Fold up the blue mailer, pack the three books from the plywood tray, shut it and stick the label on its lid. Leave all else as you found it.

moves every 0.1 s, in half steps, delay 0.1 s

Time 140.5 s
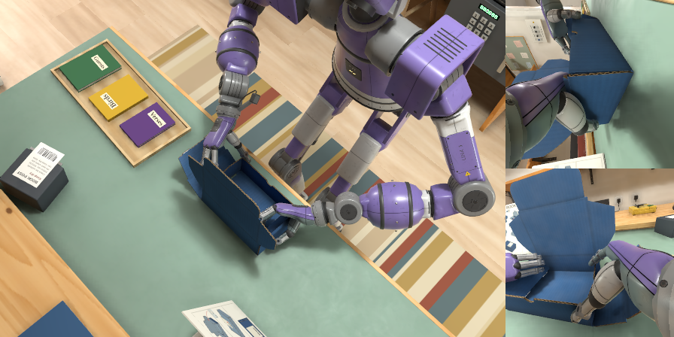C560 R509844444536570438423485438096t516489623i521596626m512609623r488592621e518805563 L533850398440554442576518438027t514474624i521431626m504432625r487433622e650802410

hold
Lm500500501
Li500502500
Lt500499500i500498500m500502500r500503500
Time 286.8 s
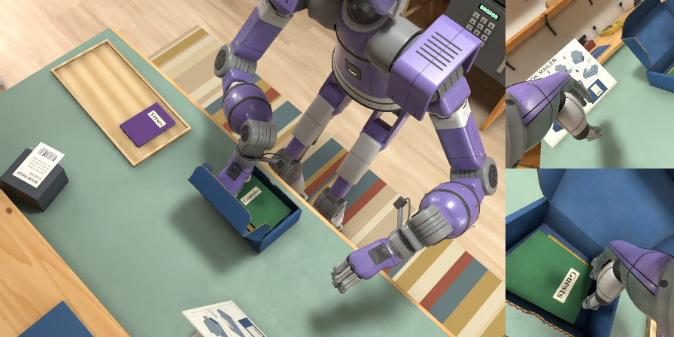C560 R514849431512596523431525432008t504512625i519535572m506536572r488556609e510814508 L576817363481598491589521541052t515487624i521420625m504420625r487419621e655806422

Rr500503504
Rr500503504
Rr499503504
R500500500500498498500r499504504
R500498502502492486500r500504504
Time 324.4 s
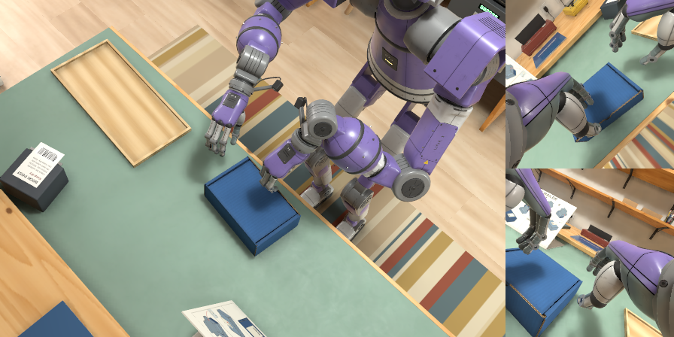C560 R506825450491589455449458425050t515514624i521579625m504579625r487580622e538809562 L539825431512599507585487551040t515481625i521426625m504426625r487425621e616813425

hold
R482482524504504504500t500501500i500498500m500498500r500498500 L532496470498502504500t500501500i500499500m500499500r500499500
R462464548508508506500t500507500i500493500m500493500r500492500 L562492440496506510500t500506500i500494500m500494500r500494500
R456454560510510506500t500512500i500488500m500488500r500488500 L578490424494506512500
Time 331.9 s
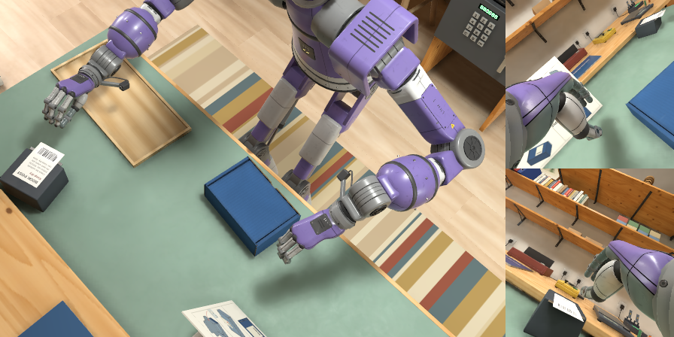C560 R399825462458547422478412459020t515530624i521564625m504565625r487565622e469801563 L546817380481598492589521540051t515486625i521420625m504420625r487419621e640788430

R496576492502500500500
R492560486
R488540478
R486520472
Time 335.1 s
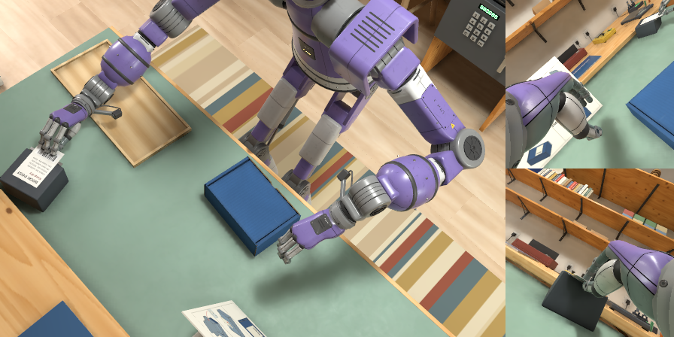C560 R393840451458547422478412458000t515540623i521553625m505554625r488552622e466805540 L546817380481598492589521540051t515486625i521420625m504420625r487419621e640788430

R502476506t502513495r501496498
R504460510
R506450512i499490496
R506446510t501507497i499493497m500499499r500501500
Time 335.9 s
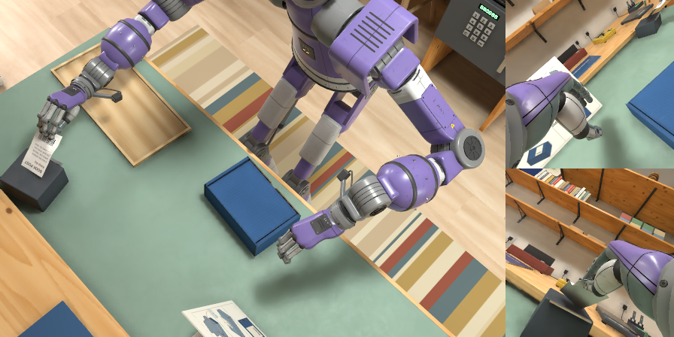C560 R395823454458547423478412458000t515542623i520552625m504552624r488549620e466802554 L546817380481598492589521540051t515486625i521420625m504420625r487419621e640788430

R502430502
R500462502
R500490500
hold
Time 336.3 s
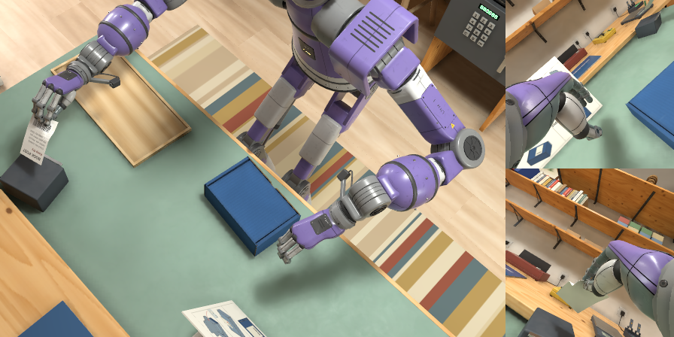C560 R395810454458547423478412458000t515542623i521552625m504552625r488550620e464798560 L546817380481598492589521540051t515486625i521420625m504420625r487419621e640788430

hold
B498499503
B493494513
B484485529
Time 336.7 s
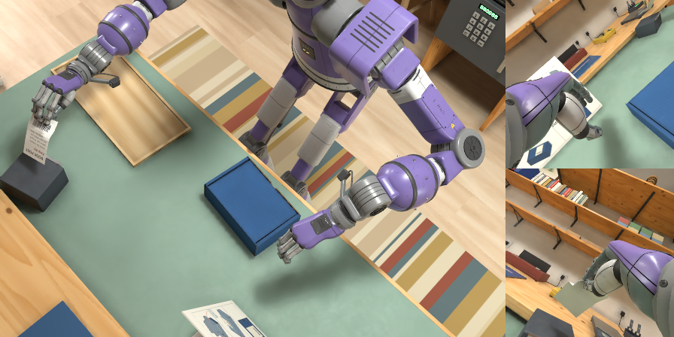C560 R396809454458547422478412458000t515542623i521552625m504552625r488550620e464798559 L546817380481598492589521541051t515486625i521420625m504420625r487419621e640788430

B476476545
B471470555
B470468558
Rt503508498i499494498m500498499r500501500 B472471554
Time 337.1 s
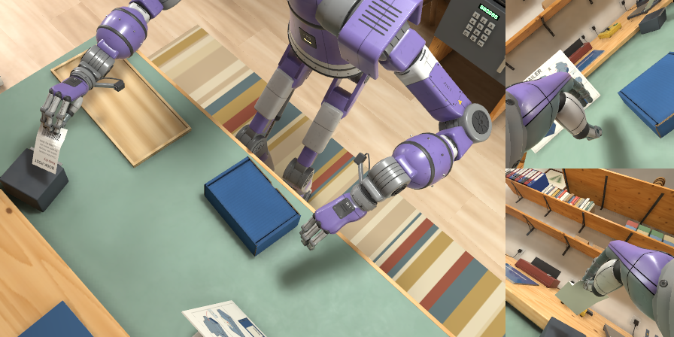C560 R404809447468547418483412456000t515542623i521552625m504552625r488550620e459798560 L562817391482598489584521551051t515486625i521420625m504420625r487419621e649788452

B477476545
B485485530
Rt503508497i500492497m500497499 B493493514
hold
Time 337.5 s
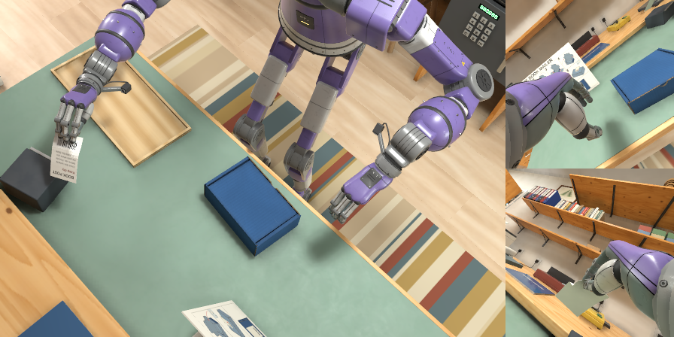C560 R413809442479547414489412454000t515542624i521552625m504552625r488550620e453798560 L577817407484598487576521561051t515486625i521420625m504420625r487419621e655788478

hold
hold
hold
hold
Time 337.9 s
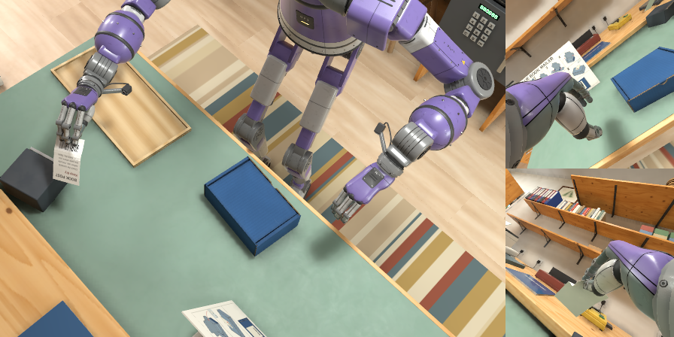C560 R413809441479547414489412454000t515542623i522551625m504551625r488551620e453798560 L578817407484598487576521562051t515486625i521420625m504420625r487419621e656788479

hold
hold
hold
Re490488502
Re484480504
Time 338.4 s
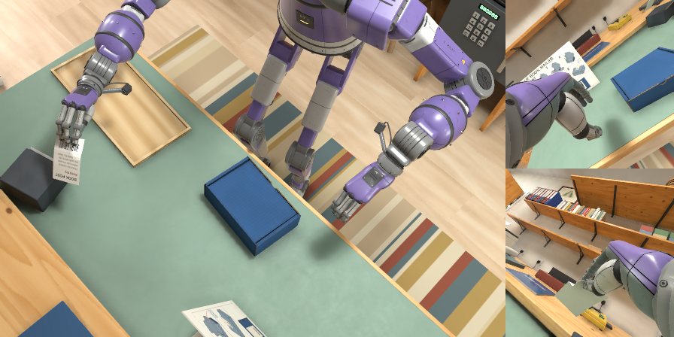C560 R413809441479547414489412454000t515542623i522551625m504551625r488551620e453798560 L578817407484598487576521562051t515486625i521420625m504420625r487419621e656788479

Re482478504
Rt503509497m500498499r500501500e482478502
Re480474502
Re480472500
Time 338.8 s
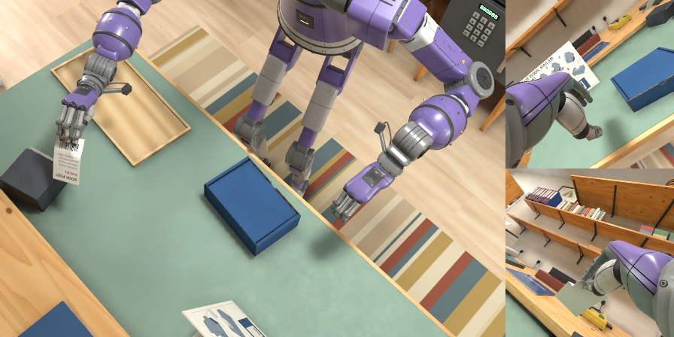C560 R413809441479547414489412454000t515542623i522551625m504551625r488551620e449794561 L578817407484598487576521562051t515486625i521420625m504420625r487419621e656788479

Re480472500
Re480470498
Re478468496
Re478466494
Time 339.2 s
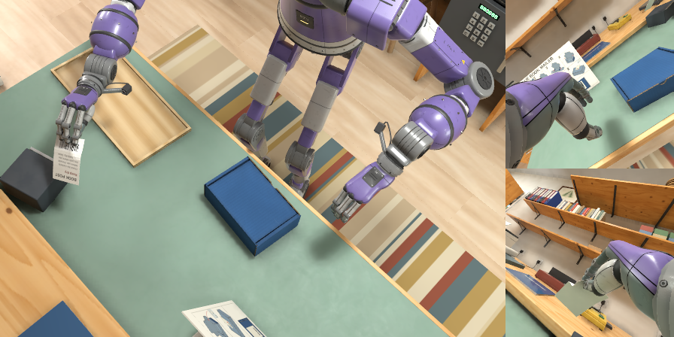C560 R413810441479547414489412454000t515542624i522551625m504551625r488551621e445788561 L578817407484598487576521562051t515486625i521420625m504420625r487419621e656788479

Re480464492
Re482466492
R500500500e482466490
R522502496500502500500e488480494 L494502496500506498500
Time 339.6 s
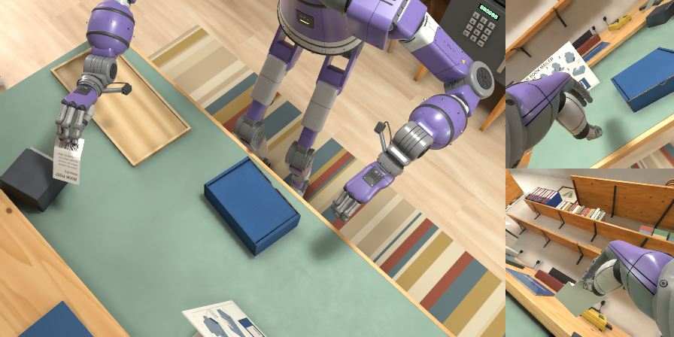C560 R413809441479547414489412454000t515542624i522551625m504551625r488551621e441781559 L578817407484598487576521562051t515486625i521420625m504420625r487419621e656788479

R562504490500508500500e504508504 L480504490500520494500
R600510484502512500500e516532506 L468508482500532490500
R610508484500514500500e522540498 L466506480500536490500
R610510484500514500500t504511496i498491497e524544486 L468506480500536490500
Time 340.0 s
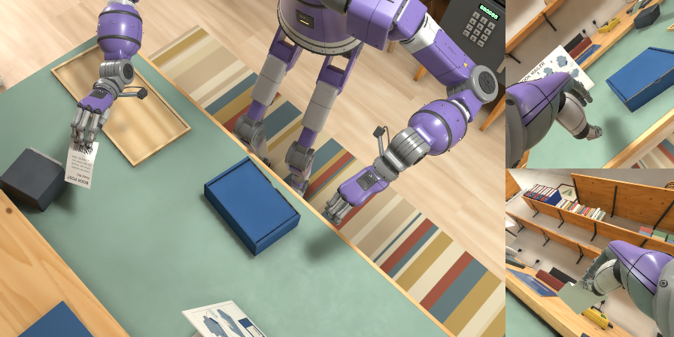C560 R425810439475547415487412455000t515542624i522551625m504551625r488552621e441781559 L574818405487599489584517551051t515486625i521420625m504420625r487419621e655784471

R610510484500514500500t504509497i498492497r500501500e528548476 L468508482500534490500
R608510484500514500500t504511496i499491496e532552468 L468508482500534490500
R610508482500514502500t504509497i499492497 L466506480500536490500
R610510482500514502500 L466508482500534490500
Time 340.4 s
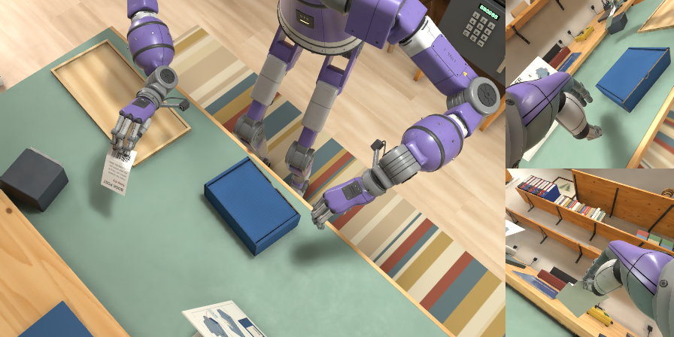C560 R448812436466547418482412457000t515542624i521551625m504551625r488552620e447791555 L568820401492599492596510528051t515486625i521420625m504420625r487419621e650780458

R610510484500514500500r500501500 L466508482500534488500
R612508484500514500500 L464508482500536488500
R608508484500514500500e570556446 L464506482500536490500
R608508482500514500500e578550442 L466506482500534490500
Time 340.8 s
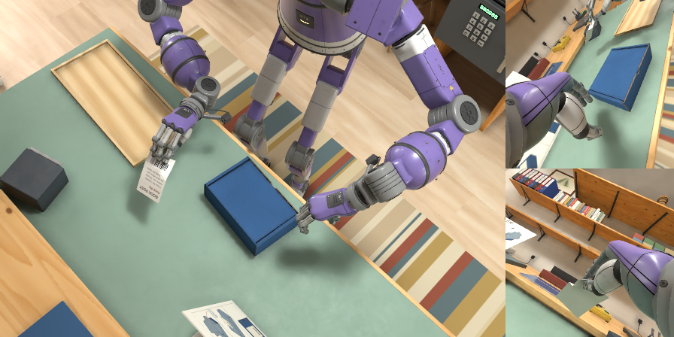C560 R471814432458547423477412459000t515542624i520551626m504551625r488553621e459805545 L560822397499600493600501502051t515486625i521420625m504420625r487419621e637784448

R608510482500514500500e588546444 L466506482500534490500
R612510482500514500500m500499500r500501500e598542446 L464508482500534488500
R610510484500514500500t504510496e598532446 L466508484500534488500
R610508484500514500500t504509497e596520442 L466508482500536488500
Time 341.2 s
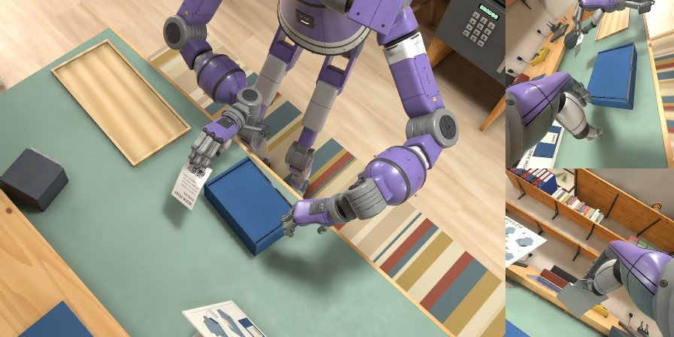C560 R494816428450547428473412462000t515542624i520551626m504551625r488553621e478815533 L553824394505600493597494476051t515486625i521420625m504420625r487419621e623785440

R610508482500514500500t504511496i500491496m501498499e602510442 L466508482500536490500
R608508482500512500500t504512496i500490496e606502446 L466508482500534490500
R612510482500512500500t504514494i499489495m501497498e602488438 L466508484500534488500
R588508488500512500500e574480440 L472506488500528490500
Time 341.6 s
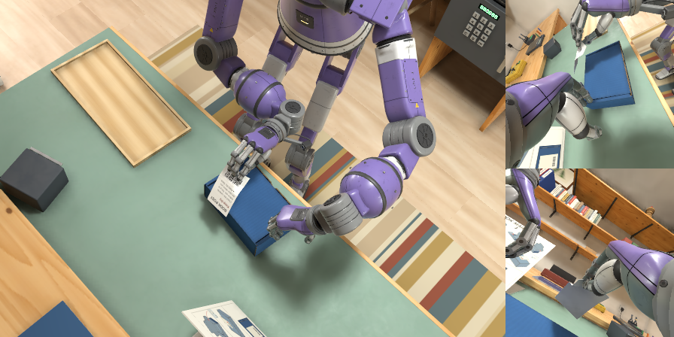C560 R517818425442547433469412465000t516542624i521551625m504551625r488554621e499818521 L546825390511599492587487452051t515486625i521420625m504420625r487419621e608783433

R546502494e536486464 L484502492
R510500498t504514495 L496500498498504498500
Rt504511496i500490496m500498500
Rt504508497i500491496m500499500r500501500
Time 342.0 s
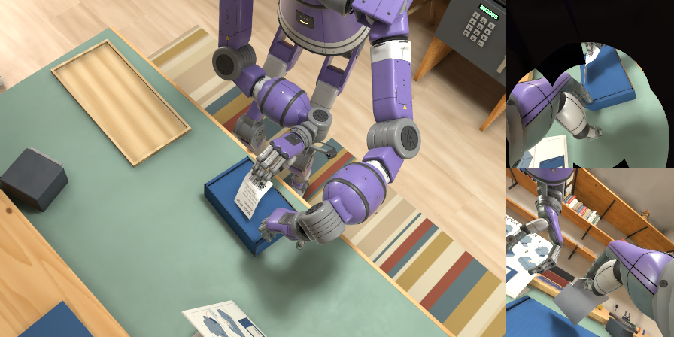C560 R528819423439546436468411467000t515542623i520552625m505551624r488554621e509815512 L543826388514598490579483441051t515486625i521420625m504420625r487419621e599781430

hold
hold
R498502498i499491497 L502500498
hold
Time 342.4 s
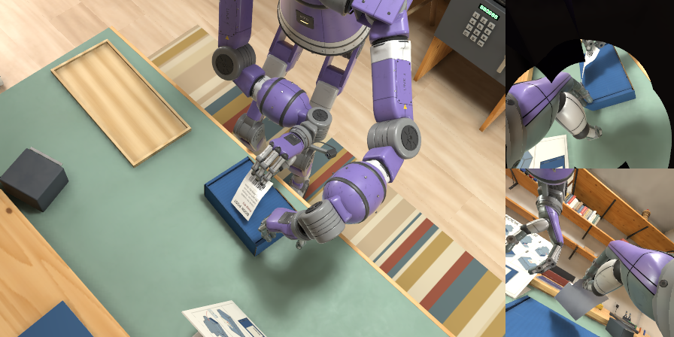C560 R528819423439547436468412466000t516542623i521551625m504551625r488555621e509815512 L543826388514598489579482441051t515486625i521420625m504420625r487419621e600781430

hold
hold
R500520500
R502540500500498500500
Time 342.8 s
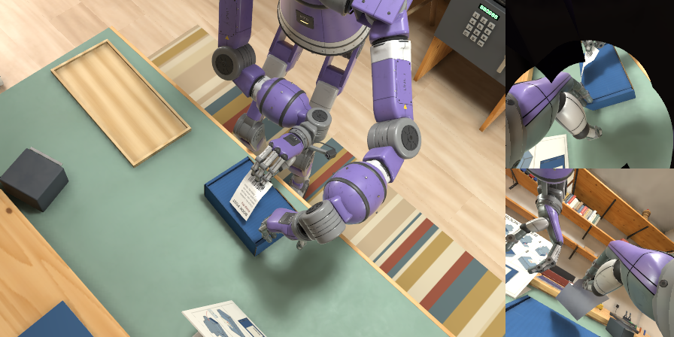C560 R528819423439547436468412466000t516542623i520551626m504551625r488555621e509815512 L543826388514598489579482441051t515486625i521420625m504420625r487419621e600781430

R504544504
R508536506
R510528506
R510526508 L496500504
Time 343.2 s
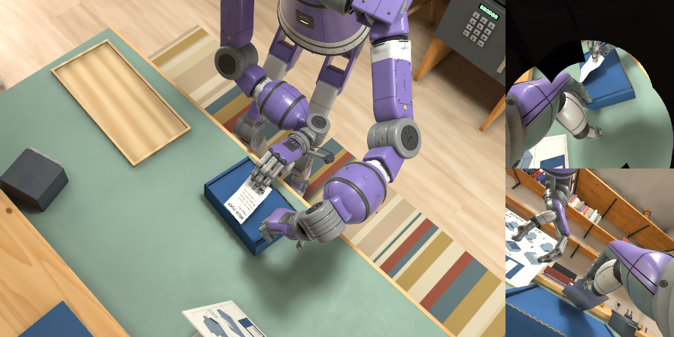C560 R529827423439546436468411466000t516541623i520551626m504551625r488555621e511816514 L543826388514598489579482441051t515486625i521420625m504420625r487419621e600781430

R510524508 L484504522
R510522508 L470508544
R508522506 L462510554
R506522506e508498498 L462510554
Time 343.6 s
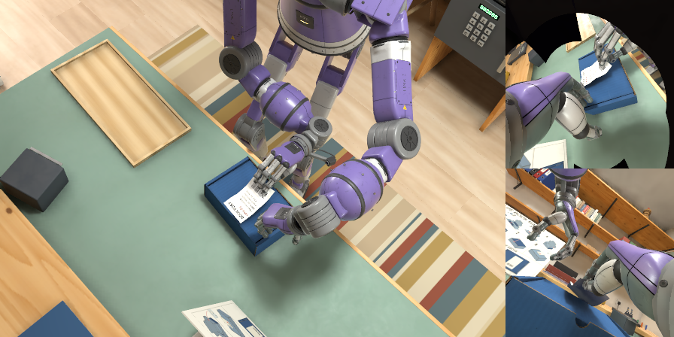C560 R531832425439547436468411466000t516541623i520551626m504551625r488555621e514816515 L540827393514598489579482441051t515486625i521420625m504420625r487419621e600783432

R508522506 L460512554
R506518504 L460512554502498500500
R504512504 L464514552
L468518548
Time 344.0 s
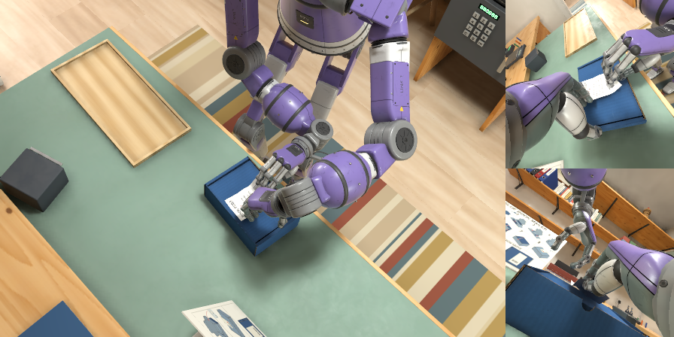C560 R533837426439546435468411466000t516541623i520551626m504551625r488555621e516816515 L531829404514598489579482441051t515486625i521420625m504420625r487419621e599788434

R500502500502500500500 L472522538500500502500
L478524530
L488516518
hold
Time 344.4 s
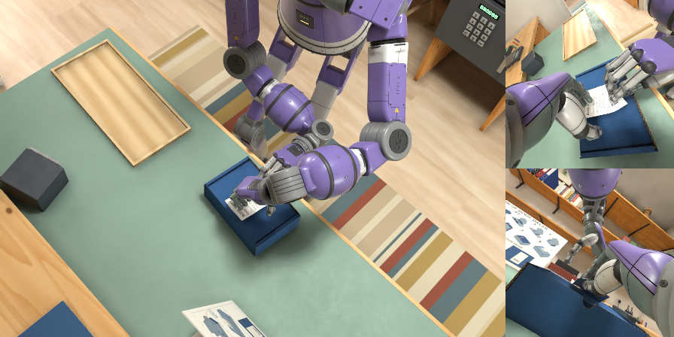C560 R533837426439547436468412466000t516541623i520551626m504551625r488555621e517816515 L526833413514598490579483442051t515486625i521420625m504420625r487419621e598792437

hold
hold
R500498500t502505499i500495498 L502512500
R500496500t499500500i500499500m500499500 L504522502
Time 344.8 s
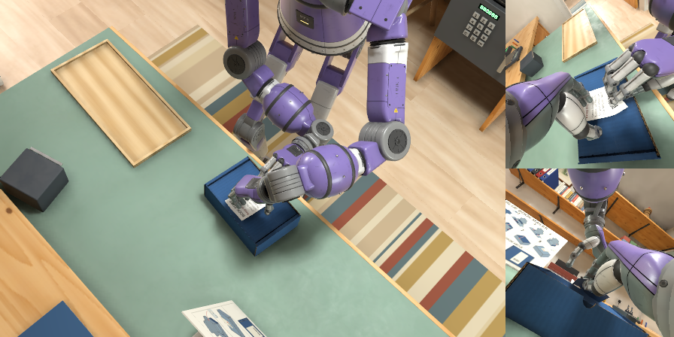C560 R533837426439547436468412466000t516541623i520551626m504551625r488555621e516816515 L525834414514599490579483442051t515486625i521420625m504420625r487419621e598792437

R500494500t500499500i500501500m500501500r500501500 L502526502
R500494500t500498500i500502500m500502500r500502500 L500524500
Rt500498500i500503500m500503500r500503500 L500522500
Rt500499499i500504500m500504500r500504500 L502524500i500499500
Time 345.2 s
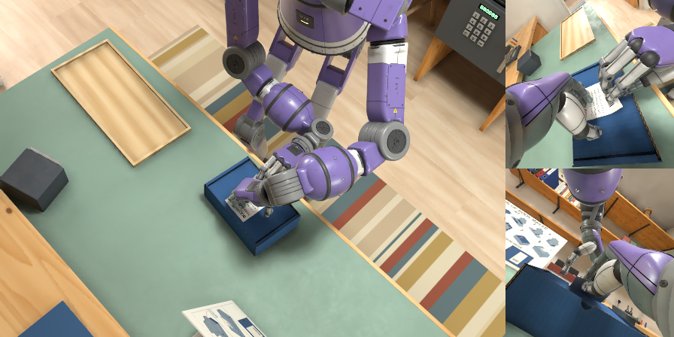C560 R532836426439547436468412465000t515537624i520552626m504552625r488556621e516816515 L525839414513599490579483442050t515486625i521421625m504420625r487419621e598794438

Rt500495499i500509500m500508500r500507501 L504524498
R502498498t500494499i500507500m500507500r500505501 Li500497501
Rt500495500r500502501 Li500496501m500497501
Rt500497500 Li499495502
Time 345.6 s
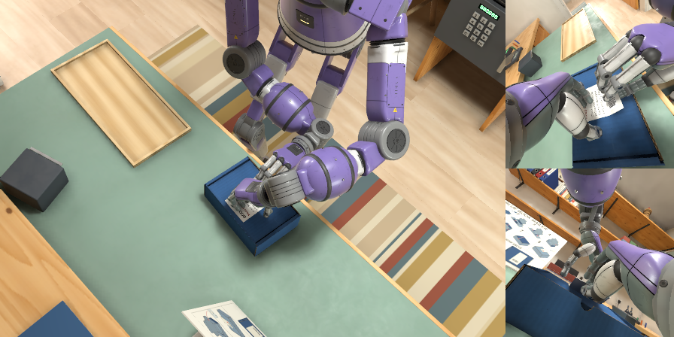C560 R533836426439547436468412466015t515530624i521561626m504560625r488563621e516816515 L525839414512599491580485441049t515487625i521423624m504422625r487419621e598794439

Rt500498500 Lm500496501
Rt500499500 Li499494502
R500500500 Li499493501
R506498504t500501500 Li499492501m500497501
